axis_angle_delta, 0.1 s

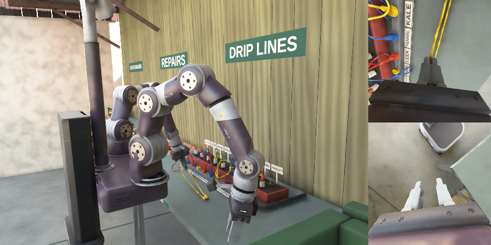R 204 -449 181, -12 19 -97, 52 85 10, 32. L 459 310 112, 33 -1 -94, -94 3 -33, 4. Base. Camera -248 -1028 636, 46 87 -17, 88 -47 -4

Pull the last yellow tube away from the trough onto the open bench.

right position: 0.0 0.0 0.0
left position: 0.1 2.5 -2.9; rotation: 0.23 0.97 0.00 2.1; gripper: 0.0
base: 0.0 0.0 0.0
